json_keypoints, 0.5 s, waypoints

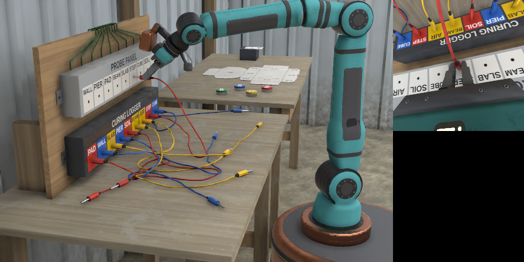R 748 52 254, 67 -20 -72, 28 96 0, 15. Camera 594 1914 637, -1 -95 -30, -100 1 -1
{"arm": {"points": [668.3, 75.2, 340.4, 743.5, 35.1, 254.2, 753.2, 68.4, 254.2]}}

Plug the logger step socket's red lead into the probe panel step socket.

{"arm": {"points": [681.4, 71.3, 339.8, 757.8, 35.0, 253.6, 765.2, 60.5, 253.6]}}
